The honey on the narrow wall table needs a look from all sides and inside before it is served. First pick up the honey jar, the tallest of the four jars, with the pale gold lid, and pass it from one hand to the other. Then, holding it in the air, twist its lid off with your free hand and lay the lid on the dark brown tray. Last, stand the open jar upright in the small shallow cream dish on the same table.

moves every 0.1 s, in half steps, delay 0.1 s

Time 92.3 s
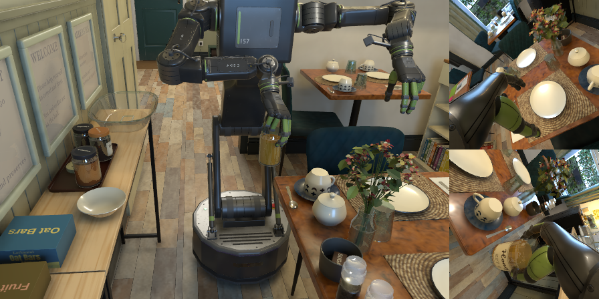C527 R536611488478597487550499413062t516508625i524584625m506586625r490543556l478541551e457566518 L633586495500600499492501600090t515506624i524401625m507400626r490460566l478461559e664531590

R410456463500506500500e422468514
R410464458500508500500e430472519
R406474456500510500500t501541490e433474524
R402482454500514500500e437476526
R402486454500516500500e442478528
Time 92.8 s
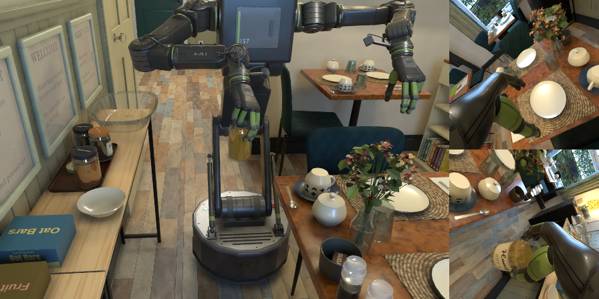C527 R510604476477597489543499410062t516508625i524584625m506586625r490543556l478541551e437558524 L633586495500600499492501600090t515506624i524401625m507400626r490460566l478461559e664531590

R402490454501516502500
R404488453500514500500
R404488453498514501500
R402490454498516501500
R402488454500516500500
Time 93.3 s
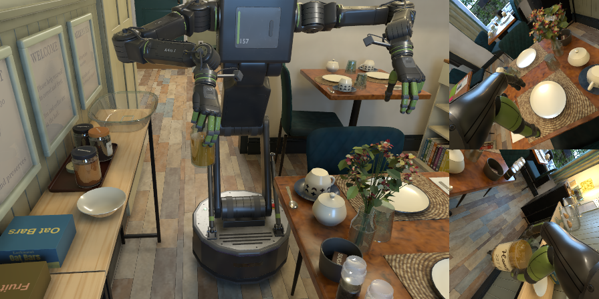C527 R483602463475597492529500404062t515508625i524584625m506586625r490543556l478541551e424554533 L633586495500600499492501600090t515506624i524401625m507400626r490460566l478461559e664531590

R403488455500516500500
R404486453498516501500e480482514
R404488453498514501500e486486511
R405488454498514501500e491492508
R410492458500514500500e497494502
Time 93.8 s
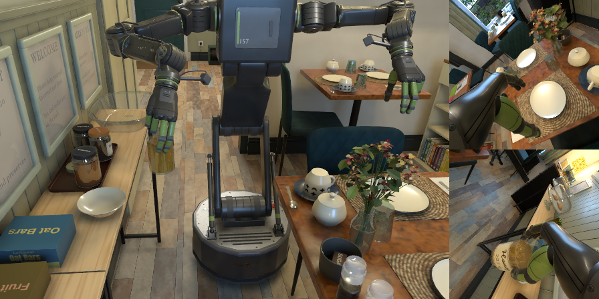C527 R457600449474596496515500401062t515508625i524584625m506586625r490543556l478541551e419551537 L633586495500600499492501600090t515506624i524401625m507400626r490460566l478461559e664531590

R417496463500512500500e498494501
R427500467498508501500e500496500
R437504473
R443508476
R447512478
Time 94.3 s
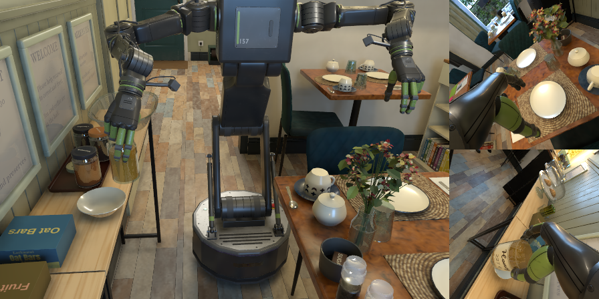C527 R436602440474597498509500400062t515508625i524584625m506586625r490543556l478541551e419551537 L633586495500600499492501600090t515506624i524401625m507400626r490460566l478461559e664531590

R448512480
R455510483
R461508486
R473504490
R483500494
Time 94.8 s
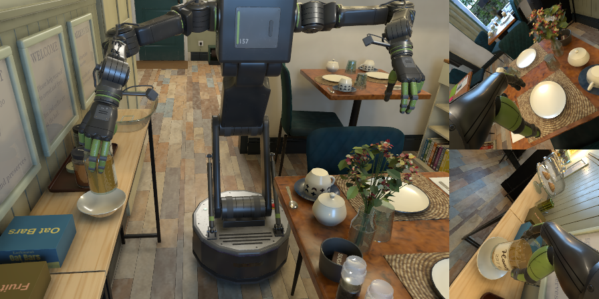C527 R425607435474596498509500400062t515508625i524584625m506586625r490543556l478541551e421552535 L632586495500600499492501600090t515506624i524401625m507400626r490460566l478461559e664531590

hold
hold
hold
hold
hold
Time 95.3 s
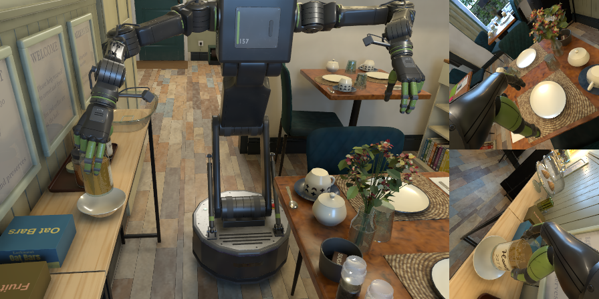C527 R424607435474596498509500400062t515508625i524584625m506586625r490543556l478541551e421552535 L633586495500600499492501600090t515506624i524401625m507400626r490460566l478461559e664531590

R504492502
hold
hold
R502494503
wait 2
R500500504
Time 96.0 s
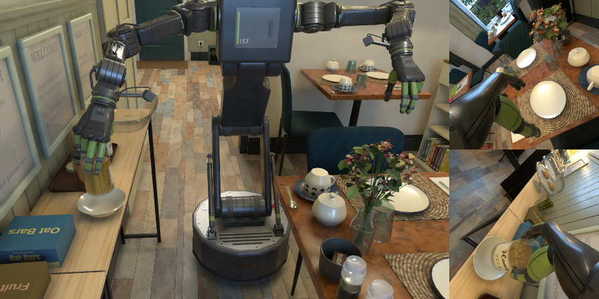C527 R424607435474596498509500400062t515508625i524584625m506586625r490543556l478541551e421552535 L633586495500600499492501600090t515506624i524401625m507400626r490460566l478461559e664531590

R502506503
R501514502
R503520501
R504526502
R504528502
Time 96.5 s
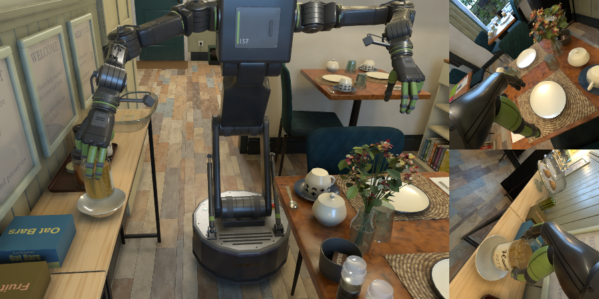C527 R424612435474596498509500400062t515508625i524584625m506586625r490543556l478541551e422555534 L633586495500600499492501600090t515506624i524401625m507400626r490460566l478461559e664531590

R502526503
R502524503
R501516502
R502510503
R502504503
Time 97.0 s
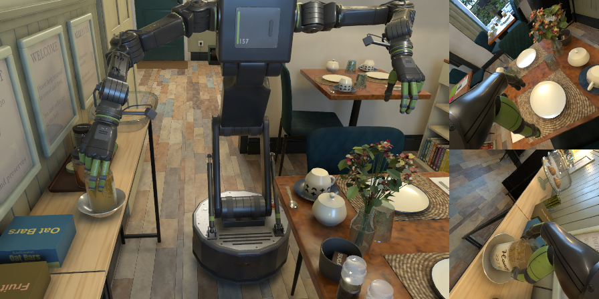C527 R425619435474596498509500400062t515508625i524584625m506586625r490543556l478541551e424558534 L632586495500600499492501600090t515506624i524401625m507400626r490460566l478461559e664531590

hold
R499496503
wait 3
R499500503t501521498i499489499m500489498
Rt501500500i500499500m500499500
Rt500498500i500502500m500502500
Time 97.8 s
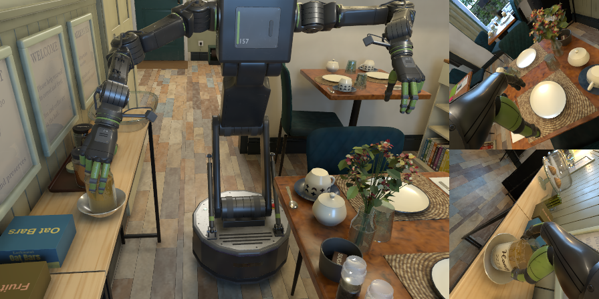C527 R425620435474596497509500400064t515507625i524584625m506586625r490543556l478541551e424558534 L633586495500600499492501600090t515506624i524401625m507400626r490460566l478461559e664531590

Rt500497500i500504500m500504500
Rt500490499i500510500m500510500r500499502l500499501
Rt500484499i499515500m500518500r500496504l501498505
Rt500489500i499511500m500511500r500499505l500499504
R501496502t500496500m500504500r500499503l500499503
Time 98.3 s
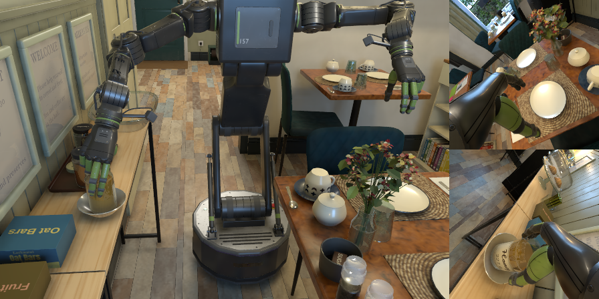C527 R425621435474596498509500400095t515491624i524600626m506602626r490541559l478540554e424558534 L633586495500600499492501600090t515506624i524401625m507400626r490460566l478461559e664531590

Rr500501504l500500502
Rt500502500m500498500r500500504
R501494502l501500502
R502488503e499492498
R505478504r500500502l500500502e496486498
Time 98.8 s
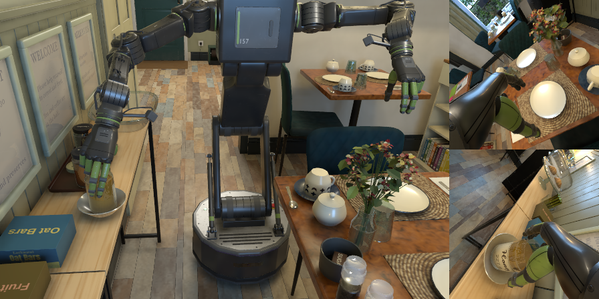C527 R425619435474596498509500400092t515493624i524600626m506600626r490541564l479539557e424557534 L633586495500600499492501600090t515506624i524401625m507400626r490460566l478461559e664531590

R508468505l500500502
R514458503r500499501
R519448505r500499501
R527446510
R537444515
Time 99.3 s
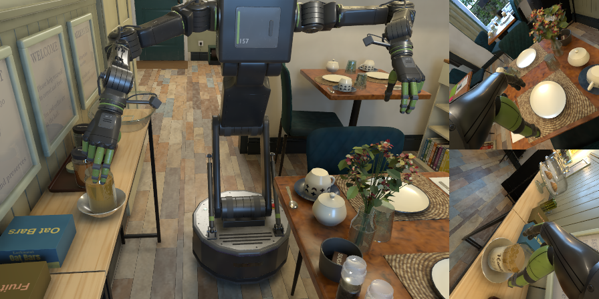C527 R429608436474596497509500400092t515493624i524600626m506600626r490540566l478539559e421553535 L633586495500600499492501600090t515506624i524401625m507400626r490460566l478461559e664531590

R553446522
R563446527
R571448532
R573446533e501480495
R570450531e507482489
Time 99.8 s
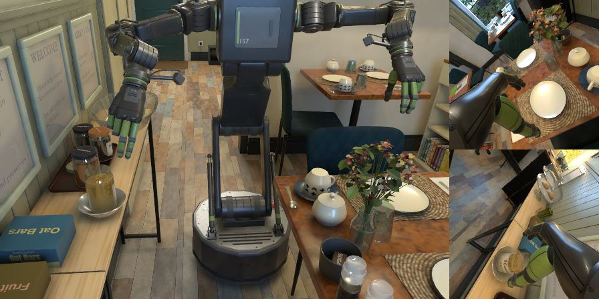C527 R447594443473596497509499400092t515493624i524600626m506600626r490540566l478539559e420548535 L633586495500600499492501600090t515506624i524401625m507400626r490460566l478461559e664531590

R561456528e509484488
R548466522
R531476516
R517486509
R505494504
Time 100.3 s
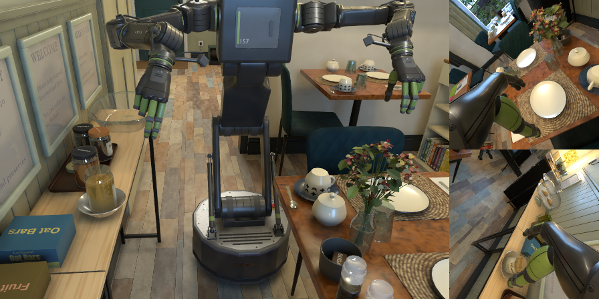C527 R459586448473596497509500400092t515493624i524600626m506600626r490540566l478539559e421546533 L633586495500600499492501600090t515506624i524401625m507400626r490460566l478461559e664531590

hold
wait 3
R498500501
hold
hold
hold
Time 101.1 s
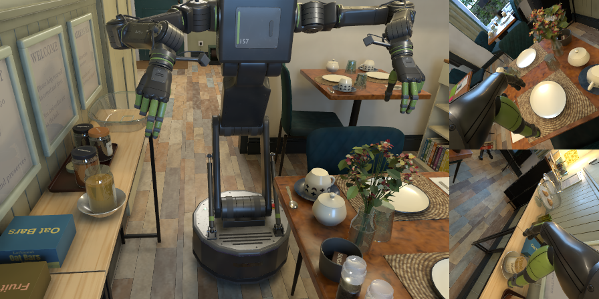C527 R459586447474596498509500400092t515493624i524600626m506600626r490540566l478539559e421546533 L633586495500600499492501600090t515506624i524401625m507400626r490460566l478461559e664531590

hold
hold
hold
hold
hold
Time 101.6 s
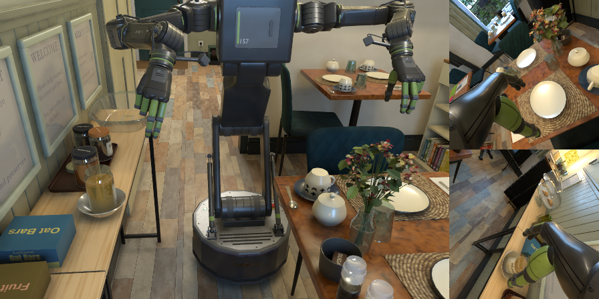C527 R459586447474596498509500400092t515493624i524600626m506600626r490540566l478539559e421546533 L633586495500600499492501600090t515506624i524401625m507400626r490460566l478461559e664531590

hold
hold
hold
hold
hold
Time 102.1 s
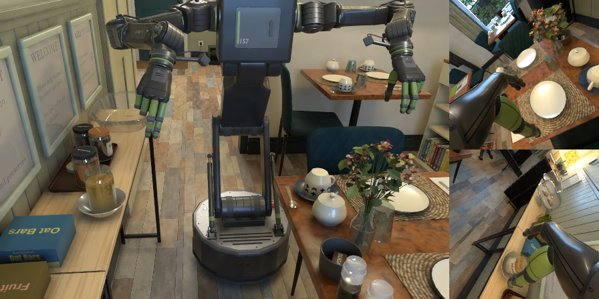C527 R459586447474596498509500400092t515493624i524600626m506600626r490540566l478539559e421546533 L633586495500600499492501600090t515506624i524401625m507400626r490460566l478461559e664531590

done
